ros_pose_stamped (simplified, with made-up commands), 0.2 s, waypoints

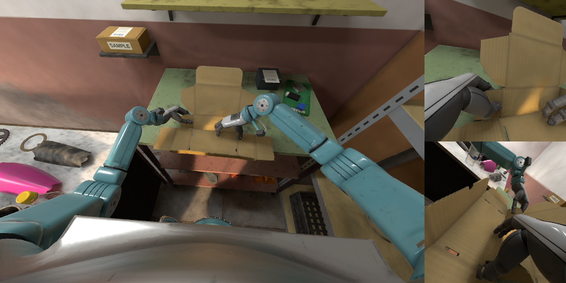R 510 -43 822, -1 0 -100, 19 98 0, 81, tips 15 -1 124, 22 95 125, 4 95 126. L 565 136 837, -6 -79 -61, -99 -2 12, 0, tips 15 -47 122, 21 -62 124, 4 -59 123. Base. Head 4 57. Camera 141 5 1339, 54 4 -84, 7 -100 0
right_pose: {position: {x: 0.5098, y: -0.0431, z: 0.8222}, orientation: {x: -0.095, y: -0.996, z: 0.000, w: 0.003}}
right_gripper: {position: 0.0813}
right_thumb: {thumb_x: 0.0149, thumb_y: -0.0014, thumb_z: 0.1242}
right_index: {index_x: 0.0216, index_y: 0.0946, index_z: 0.1255}
right_middle: {middle_x: 0.0035, middle_y: 0.0953, middle_z: 0.1256}
left_pose: {position: {x: 0.5646, y: 0.1363, z: 0.8368}, orientation: {x: 0.659, y: -0.610, z: 0.274, w: 0.345}}
left_gripper: {position: 0.0000}
left_thumb: {thumb_x: 0.0152, thumb_y: -0.0475, thumb_z: 0.1221}
left_index: {index_x: 0.0212, index_y: -0.0616, index_z: 0.1241}
left_middle: {middle_x: 0.0044, middle_y: -0.0586, middle_z: 0.1233}
base: {forward: 0.0000, left: 0.0000, turn_left: 0.000}
head: {pan: 0.070, tilt: 0.998}

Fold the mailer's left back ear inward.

right_pose: {position: {x: 0.5112, y: -0.0421, z: 0.8017}, orientation: {x: -0.096, y: -0.995, z: -0.001, w: 0.001}}
right_gripper: {position: 0.0812}
right_thumb: {thumb_x: 0.0142, thumb_y: -0.0015, thumb_z: 0.1243}
right_index: {index_x: 0.0222, index_y: 0.0941, index_z: 0.1258}
right_middle: {middle_x: 0.0038, middle_y: 0.0949, middle_z: 0.1255}
left_pose: {position: {x: 0.5634, y: 0.1356, z: 0.8346}, orientation: {x: 0.659, y: -0.608, z: 0.274, w: 0.347}}
left_thumb: {thumb_x: 0.0167, thumb_y: -0.0641, thumb_z: 0.1141}
left_index: {index_x: 0.0199, index_y: -0.0501, index_z: 0.1198}
left_middle: {middle_x: 0.0046, middle_y: -0.0529, middle_z: 0.1206}
base: {forward: 0.0004, left: -0.0002, turn_left: 0.000}
head: {pan: 0.066, tilt: 0.999}
